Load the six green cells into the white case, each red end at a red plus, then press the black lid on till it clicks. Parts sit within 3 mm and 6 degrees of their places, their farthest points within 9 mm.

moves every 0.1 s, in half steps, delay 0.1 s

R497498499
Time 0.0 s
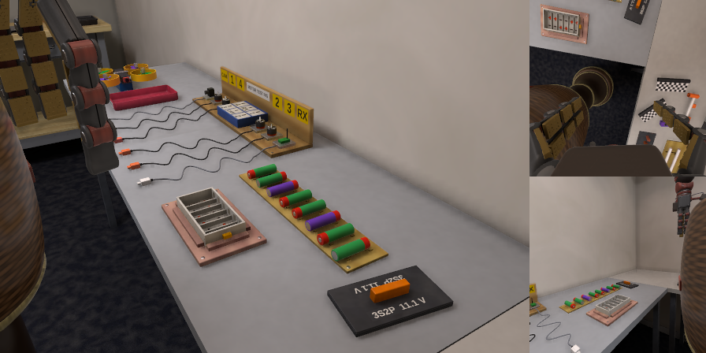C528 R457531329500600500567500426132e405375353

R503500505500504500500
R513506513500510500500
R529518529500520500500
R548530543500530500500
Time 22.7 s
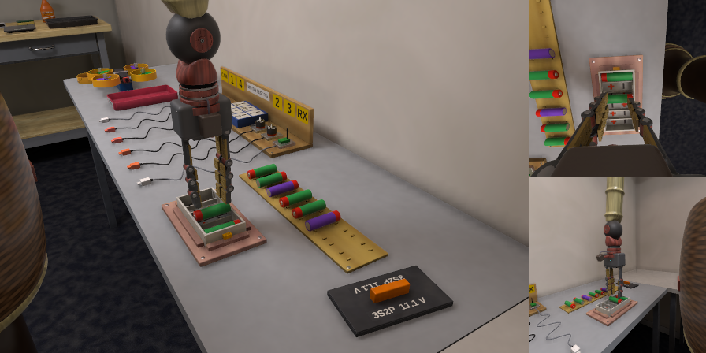C528 R471594417500600500413500451040e450423406

R497528499
R499530498
R499530498
R499530498
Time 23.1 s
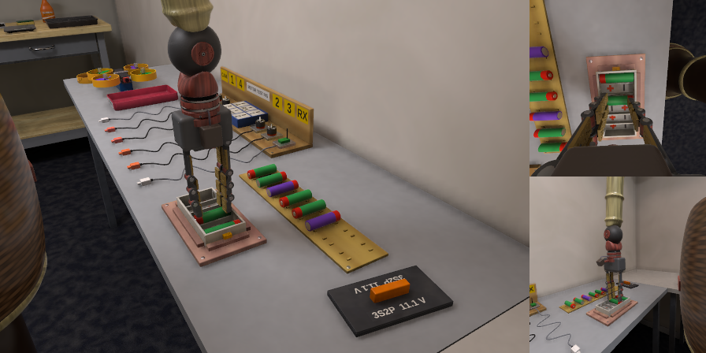C528 R470599417500600500413500451040e452428407

R499524498
R499524498502500499497
R499524498502500499496
R499524498501500497508
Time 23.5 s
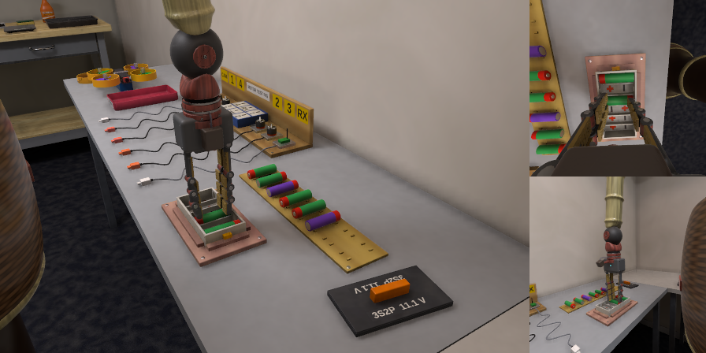C528 R471600417499600500413499451040e453429407

hold
hold
R499524498503500498490
hold
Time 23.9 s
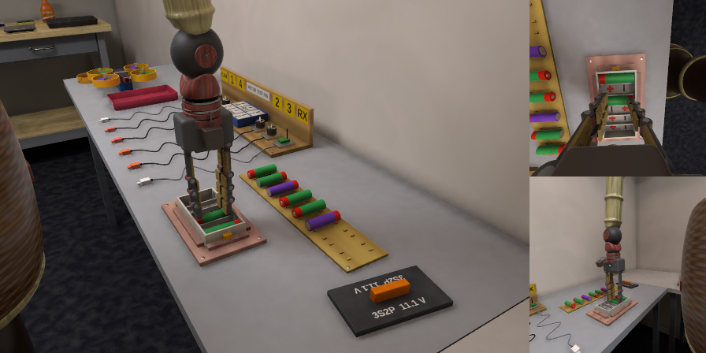C528 R471600417499600499413499451039e453429408

R499524498501500497509
hold
R499524498503500498490
hold
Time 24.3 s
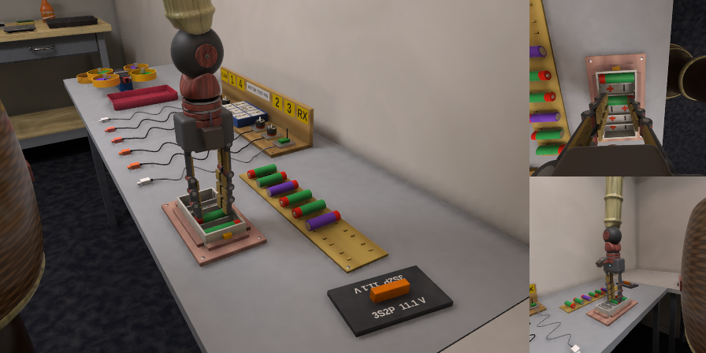C528 R471600417499600499413499451040e453429408

R498524497501500497509
hold
hold
R499524498503498498510
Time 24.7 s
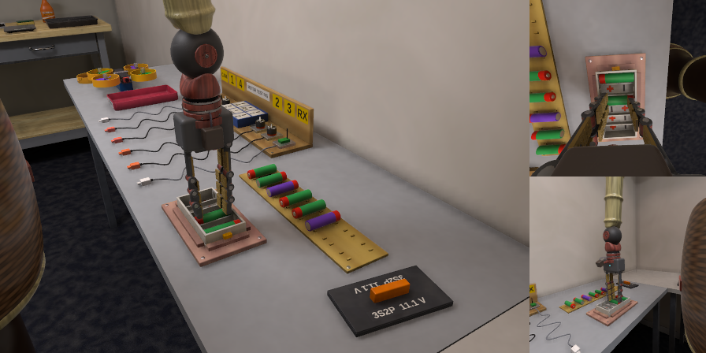C528 R471600417499600499412499452036e453429408

R496524498503498498506
R501498497500500500500
hold
hold
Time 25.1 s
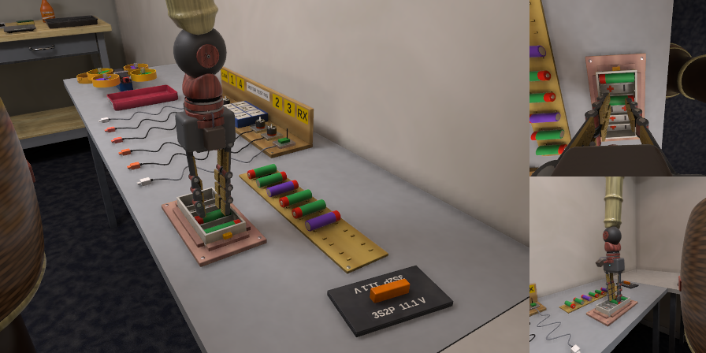C528 R471600417498600499412498452033e453429407

hold
hold
hold
R499492498500500500496
